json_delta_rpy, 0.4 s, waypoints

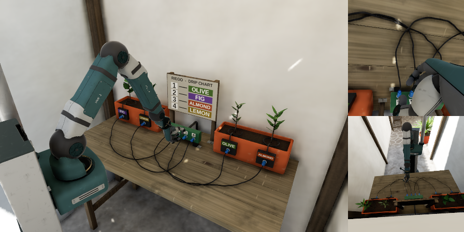R 626 45 172, 91 -20 -36, -26 39 -88, 15, tips 17 26 106, 17 68 107, 6 43 75. Base. Camera -103 -739 847, 58 67 -46, 75 -66 -1

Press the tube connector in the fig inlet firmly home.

{"arm": {"position": {"x": -5.4, "y": 29.6, "z": -1.7}, "rotation": {"roll": 9.7, "pitch": 2.6, "yaw": -10.5}, "grip": 0.07, "thumb": {"thumb_x": 0.5, "thumb_y": 8.1, "thumb_z": -2.7}, "index": {"index_x": 1.2, "index_y": -7.7, "index_z": -2.7}, "middle": {"middle_x": 0.0, "middle_y": 0.0, "middle_z": -1.1}}, "base": {"forward": -0.1, "left": 0.0, "turn_left": 0.0}}
